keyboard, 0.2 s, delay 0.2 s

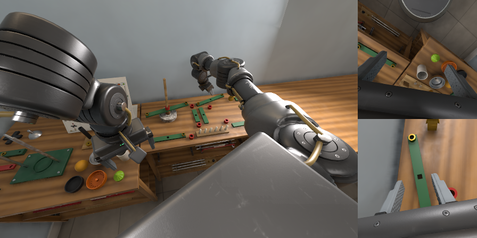R 228 541 724, 51 82 26, 46 0 -89, 52. L -137 346 151, 0 100 0, -84 0 -54, 110. Camera 639, 0 76 65, 100 0 0

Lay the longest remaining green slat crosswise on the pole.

R> a1 f15 L> f14
